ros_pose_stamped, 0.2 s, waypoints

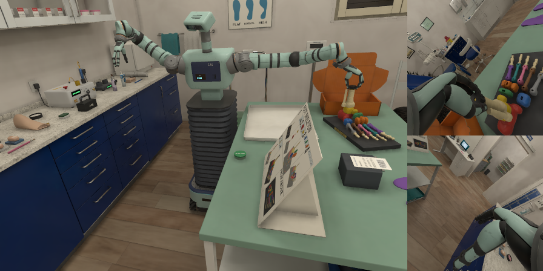R 392 -400 396, 0 0 -100, 100 0 0, 81, tips 13 -10 103, 18 89 104, 3 90 105. L 253 808 215, 0 1 -100, -12 -99 -1, 22, tips 14 -22 104, 19 -55 105, 3 -58 105. Base. Camera 1639 436 600, -86 -27 -44, -27 96 -8
right_pose: {position: {x: 0.3921, y: -0.4005, z: 0.3960}, orientation: {x: -0.707, y: -0.707, z: -0.001, w: 0.001}}
right_gripper: {position: 0.0806}
right_thumb: {thumb_x: 0.0126, thumb_y: -0.0104, thumb_z: 0.1033}
right_index: {index_x: 0.0178, index_y: 0.0890, index_z: 0.1043}
right_middle: {middle_x: 0.0034, middle_y: 0.0896, middle_z: 0.1053}
left_pose: {position: {x: 0.2531, y: 0.8077, z: 0.2153}, orientation: {x: -0.998, y: 0.059, z: 0.000, w: 0.003}}
left_gripper: {position: 0.0217}
left_thumb: {thumb_x: 0.0142, thumb_y: -0.0222, thumb_z: 0.1042}
left_index: {index_x: 0.0193, index_y: -0.0554, index_z: 0.1047}
left_middle: {middle_x: 0.0033, middle_y: -0.0578, middle_z: 0.1049}
base: {forward: 0.0000, left: 0.0000, turn_left: 0.000}

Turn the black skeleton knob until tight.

right_pose: {position: {x: 0.3917, y: -0.4005, z: 0.3961}, orientation: {x: -0.707, y: -0.707, z: 0.000, w: 0.001}}
right_thumb: {thumb_x: 0.0126, thumb_y: -0.0103, thumb_z: 0.1033}
left_pose: {position: {x: 0.2527, y: 0.8081, z: 0.2155}, orientation: {x: -0.976, y: 0.216, z: -0.001, w: 0.003}}
left_gripper: {position: 0.0051}
left_thumb: {thumb_x: 0.0161, thumb_y: -0.0550, thumb_z: 0.0892}
left_index: {index_x: 0.0172, index_y: -0.0357, index_z: 0.0965}
left_middle: {middle_x: 0.0042, middle_y: -0.0465, middle_z: 0.1009}
base: {forward: 0.0000, left: 0.0000, turn_left: -0.001}
